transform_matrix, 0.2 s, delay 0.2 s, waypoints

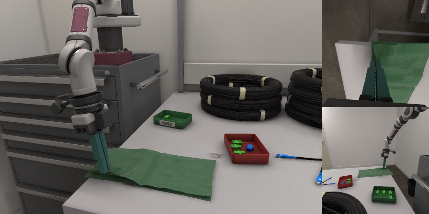R 509 -192 790, 13 9 -99, -67 74 -2, 2. Camera 978 -285 1085, -84 44 -32, 47 88 -3
matrix: -0.729 -0.673 0.127 0.509 -0.667 0.739 0.091 -0.192 -0.155 -0.019 -0.988 0.790; gripper: 0.002

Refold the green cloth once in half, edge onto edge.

matrix: -0.729 -0.673 0.127 0.508 -0.666 0.740 0.094 -0.190 -0.158 -0.016 -0.987 0.797; gripper: 0.000
